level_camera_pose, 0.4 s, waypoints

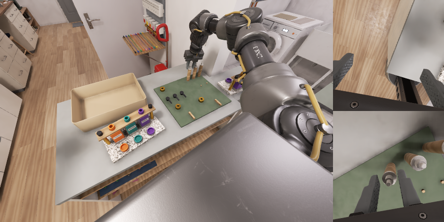R 163 478 744, -5 98 20, 97 0 23, 31. L -560 336 117, 0 100 0, 83 0 56, 110. Base. Head -34 53. Camera 604, 0 80 60, 100 0 0
R541619436495598520597500523031 L360584279500600500583500556110 B500500500 E500500

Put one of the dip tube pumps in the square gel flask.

R541619436495598520597501523000 E503499
